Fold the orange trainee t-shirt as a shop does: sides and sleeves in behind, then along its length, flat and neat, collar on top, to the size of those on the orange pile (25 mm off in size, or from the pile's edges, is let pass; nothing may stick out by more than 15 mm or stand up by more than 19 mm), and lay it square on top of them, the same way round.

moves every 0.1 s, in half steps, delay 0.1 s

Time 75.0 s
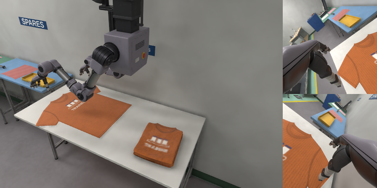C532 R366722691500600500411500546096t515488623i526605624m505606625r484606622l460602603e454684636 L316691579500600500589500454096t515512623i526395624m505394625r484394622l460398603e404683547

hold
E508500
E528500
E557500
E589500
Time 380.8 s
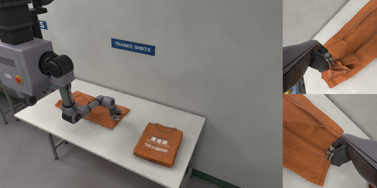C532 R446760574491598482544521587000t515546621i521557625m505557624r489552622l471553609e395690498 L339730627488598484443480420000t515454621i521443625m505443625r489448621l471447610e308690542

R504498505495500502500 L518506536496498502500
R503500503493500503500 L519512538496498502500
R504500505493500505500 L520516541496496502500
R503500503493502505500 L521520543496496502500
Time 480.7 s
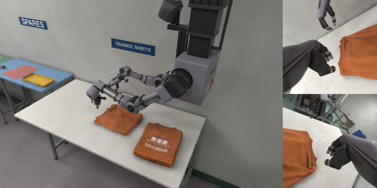C532 R443725623490599505404492474021t515529624i522565626m505565625r488565621l468566609e537679585 L419726568492600505497504400027t515474625i522432626m505432625r487432621l467431610e492680508

R533506502497510495500t500499500i500501500m500501500r500501500l500501500 L530514444495520496500t500501500i500499500m500499500r500499500l500499500
R533508502495510496500t500496500i500504500m500504500r500504500l499504500 L531516442495520496500t500504500i500496500m500496500r500496500l499496500
R533508502496510498500t500499500i500501500m500501500r500501500l500501500 L530516444497520495500t500501500i500499500m500499500r500499500l500499500
R533506502498512497500t501496500i500504500m500504500r500504500l499504500 L530518444497522495500t500504500i500496500m500497500r500497500l499497500
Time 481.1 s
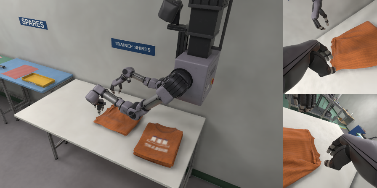C532 R450727623493600503402494482027t514526624i522568626m505568625r487568621l467569609e542685583 L426729556495600503482502402032t515477625i523430626m505429625r487429621l467429610e494686500

R531506501498512497500t501499500i500501500m500501500r500501500l500501500 L528518445495522496500t500501500i500499500m500499500r500499500l500499500
R529506502498510497500t500496500i500504500m500503500r500503500l499503500 L526520450496520498500t500504500i500496500m500496500r500496500l499496500
R530506504498508497500t500499500i500501500m500501500r500501500l500501500 L526520450498520497500t500501500i500499500m500499500r500499500l500499500
R529504502499508498500t500496500i500504500m500504500r500504500l499504500 L526520453498518497500t500504500i500496500m500496500r500497500l499497500
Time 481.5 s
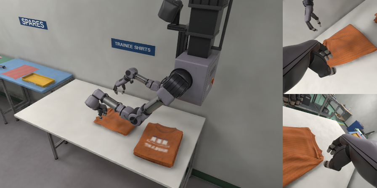C532 R457728623495600502401496490033t515523624i523571626m505571625r487571621l467571609e547689581 L432734544498600501467500406038t515479624i523427626m505427625r487426622l466426610e496691493

R526504501499508498500t500499500i500500499m500501500r500501500l500501500 L523518456498518497500t500501500i500499500m500499500r500499500l500499500
R523504503499508498500t500496500i500504500m500504500r500504500l499504500 L524518461499518498500t500504500i500496500m500496500r500496500l499496500
R521504504499508498500t500499500i500501500m500501500r500501500l500501500 L519516466499516498500t500501500i500500499m500499500r500499500l500499500
R518502503499506498500t500496500i500504500m500504500r500504500l499504500 L515514470499512498500t500504500i500497500m500496500r500496500l499497500
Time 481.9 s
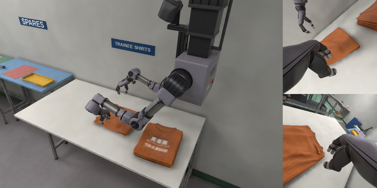C532 R462729624496600502400497496039t515520624i523574626m505574625r487574622l466575609e551692579 L437737536499600501455500411043t515482624i523424626m505424625r487423622l466423610e498693487

R514502501499504498500t500493500i501506500m500506500r499506500l499506500 L513512474499510498500t500506500i501494500m500494500r499494500l499494500
R507500500t500492500i501507500m500507500r499507500l499506500 L508508486499506498500t500510500i501490500m500491500r499491500
Rl499504500 Lt500511500i501489500m500490500r499490500l499493500
Lt500512500i501489500m500489500r499489500l498490498
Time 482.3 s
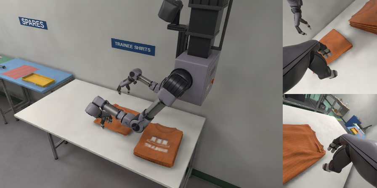C532 R464729624497600502400497498052t515513624i524580625m505581626r486581622l465581609e552693578 L439739532500600500451500413061t515491625i524415625m505415626r486415622l464416610e498694484

Rl500501500 Lt500511500i501489500m500489500r499489500l498489497
Lt500511500i501490500m500489500r499489500l498489496
Lt500511499i501491500m500489500r499491500l498491496 B500501498
Lt500510499i501490499m500489500r499493500l498492496 B499505493
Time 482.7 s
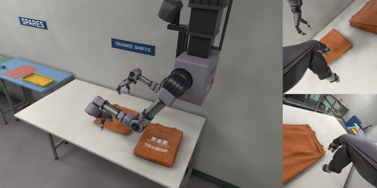C532 R464729624497600502400497498054t515512624i524581625m505581626r486581622l465582609e552693578 L439739532500600500451500413089t515505624i525401626m505401626r485401622l461403606e498694485

R500500500 Lr499494500 B498511485
Lr500495500 B497517478
B496522470
B495527463
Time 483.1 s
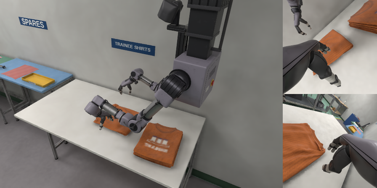C532 R469729625497600502400497504054t515512624i524581625m505581626r486581622l465582609e554693574 L438739535500600500445500416096t515512623i526394624m505394626r484394622l460398603e494694483

B495532456
B495536451
B494540445
B494544440
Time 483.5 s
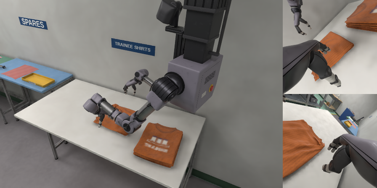C532 R480729626497600502402497519054t515512624i524581625m505581626r486581622l465582609e557693562 L436739541500600500433500425096t515512623i526394624m505394626r484394622l460398603e485694482

B494549435
B493551431
B493554426
B493556424
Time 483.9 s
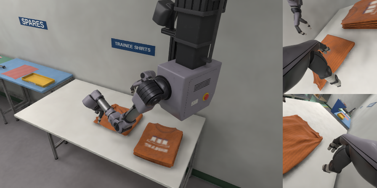C532 R496729623498600503408497539054t515512624i524581625m505581626r486581622l465582609e558693545 L436739550500600500419500441096t515512623i526394624m505394626r484394622l460398603e470694482

B493558421
B493561417
B493562416
B493561417
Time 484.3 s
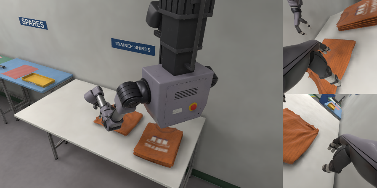C532 R514729617498600503420497560054t515512624i524581625m505581626r486581622l465582609e555693526 L437739560500600500407500463096t515512623i526394624m505394626r484394622l460398603e454694486

B493561417
B493561417
B493561417
B493559420
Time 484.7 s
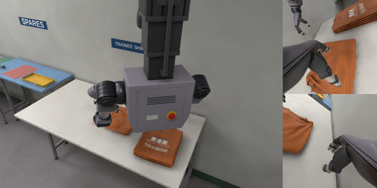C532 R530729606499600503438497578054t515512624i524581625m505581626r486581622l465582609e547693508 L441739570500600500401500487096t515512623i526394624m505394626r484394622l460398603e439694494

B493557423
B493553427
B493552429
B494547435
